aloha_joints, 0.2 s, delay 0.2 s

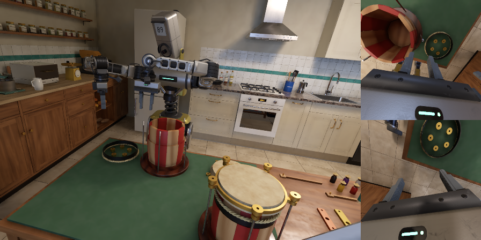R joints 105 57 -92 106 101 -98 -74, 420 -255 257, -1 0 -100, 83 56 -1, 91. L joints 109 13 -93 80 105 -92 74, 470 6 295, 7 -2 -100, 12 -99 3, 36. Torso joints 476. Base. Camera 1272 341 572, -91 -19 -36, -23 97 8
[1.903, 0.221, -1.623, 1.396, 1.830, -1.604, 1.296, 0.32, 1.833, 0.991, -1.613, 1.854, 1.767, -1.707, -1.295, 0.83, 0.476, 0.000, 0.000, 0.000]

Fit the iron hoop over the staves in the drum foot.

[1.866, 0.107, -1.609, 1.401, 1.772, -1.554, 1.110, 0.70, 1.705, 0.808, -1.699, 1.636, 1.662, -1.532, -1.381, 0.97, 0.476, 0.000, 0.000, 0.000]
